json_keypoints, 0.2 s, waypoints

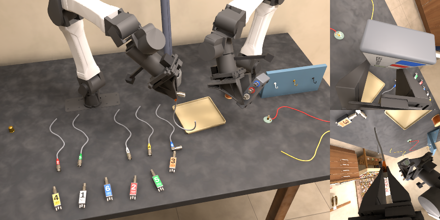R 297 -49 207, 32 68 -66, -88 47 6, 10. L 318 175 171, 55 12 -82, 64 -69 33, 60. Camera 1065 -229 939, -69 14 -71, 20 98 0
{"right": {"points": [259.4, -130.5, 286.1, 310.5, -55.6, 206.0, 284.0, -41.5, 207.9]}, "left": {"points": [251.6, 161.5, 270.0, 343.4, 147.8, 184.1, 292.6, 203.0, 157.8]}}

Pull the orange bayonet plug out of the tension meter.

{"right": {"points": [251.0, -156.3, 292.4, 305.1, -84.6, 212.2, 288.8, -73.1, 213.9]}, "left": {"points": [269.5, 159.3, 259.9, 356.1, 143.6, 171.2, 303.6, 177.9, 141.1]}}
